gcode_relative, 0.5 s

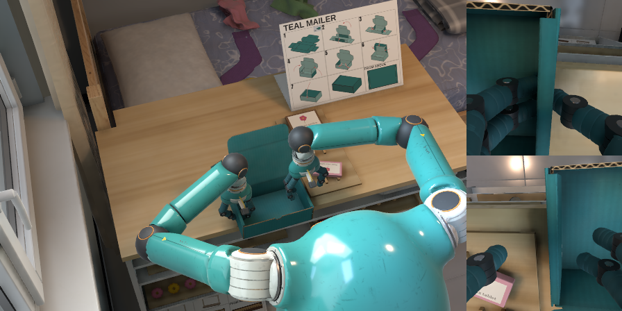R 430 -44 875, 3 -13 -99, -2 99 -13, 68, tips 0 -42 145, 12 50 148, -12 36 147. L 425 174 831, 1 0 -100, -2 100 0, 4, tips 0 10 143, 12 -10 145, -12 -10 145. Base. Camera -610 433 2374, 63 -15 -76, -28 -96 -3

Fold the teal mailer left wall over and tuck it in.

T1 G91 G1 X2.2 Y-93.0 Z57.4 A15.9 B-7.6 C0.2 S65.7
T1 M100 (index) 0.0 -6.5 -1.5
T2 G91 G1 X36.9 Y11.0 Z0.1 A0.0 B0.0 C0.0 S0.5
T2 M100 (index) 0.0 2.1 -0.2
T2 M100 (middle) 0.0 2.1 -0.2
